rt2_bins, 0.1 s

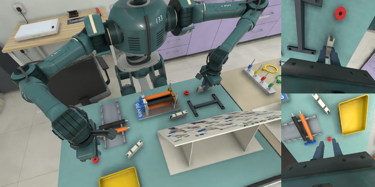R 492 -331 153, -1 -1 -100, 100 -7 0, 27. L 319 265 34, 0 0 -100, -100 8 0, 14. Base. Camera 690 -193 661, -59 14 -80, 32 95 -7

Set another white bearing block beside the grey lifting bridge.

0 128 128 128 128 128 128 192 128 128 126 127 128 129 185 128 128 128
